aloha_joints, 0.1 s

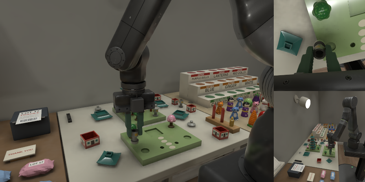R joints -43 35 114 0 31 54, 358 189 79, 0 0 -100, -19 -98 0, 22. Torso joints 474. Base. Camera -72 392 333, 86 -43 -26, -45 -89 -2
[-0.749, 0.603, 1.992, 0.006, 0.548, 0.935, 0.20, 0.474, 0.000, 0.000, 0.000]

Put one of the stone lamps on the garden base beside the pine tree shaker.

[-0.749, 0.598, 2.074, 0.003, 0.470, 0.926, 0.14, 0.474, 0.000, 0.000, 0.000]
